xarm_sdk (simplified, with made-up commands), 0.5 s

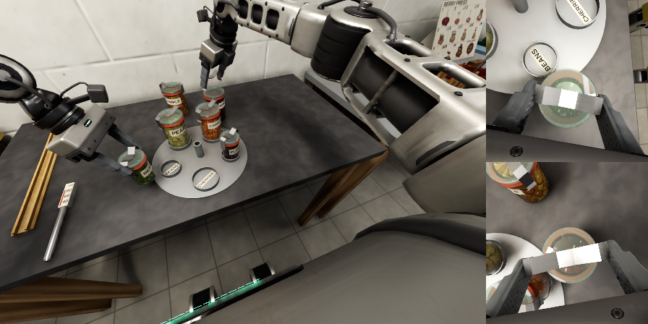R 676 -125 163, 32 25 -91, 62 -78 0, 81. L 439 139 118, -12 -40 -91, -96 28 0, 63. Base. Head -20 52. Camera 111 -26 424, 58 -21 -78, -34 -94 0
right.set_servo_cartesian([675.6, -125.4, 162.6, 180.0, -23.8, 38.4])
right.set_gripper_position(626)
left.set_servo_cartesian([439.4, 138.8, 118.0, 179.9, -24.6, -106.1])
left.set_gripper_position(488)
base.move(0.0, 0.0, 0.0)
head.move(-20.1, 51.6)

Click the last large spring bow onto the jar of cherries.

right.set_servo_cartesian([675.3, -126.2, 138.9, 180.0, -23.9, 38.4])
right.set_gripper_position(549)
left.set_servo_cartesian([457.7, 106.4, 120.6, 180.3, -24.5, -128.1])
left.set_gripper_position(409)
base.move(0.1, -0.1, 0.0)
